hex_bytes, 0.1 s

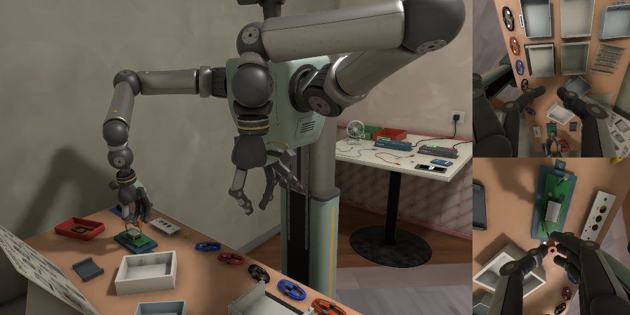R -357 532 1033, 6 99 12, 46 -13 88, 10, tips 0 -13 144, 23 8 145, 0 15 147, -23 10 145. L 24 300 625, -1 100 -1, -79 -1 -61, 18, tips 0 18 145, 23 -103 129, 0 -17 147, -23 -103 129. Base. Camera 645, -2 30 95, 100 5 0

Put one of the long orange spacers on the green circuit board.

800800800800800800FFF800800800800800800800800800800800800800800800800800800DAD800800800800800800800800800800800800800800800
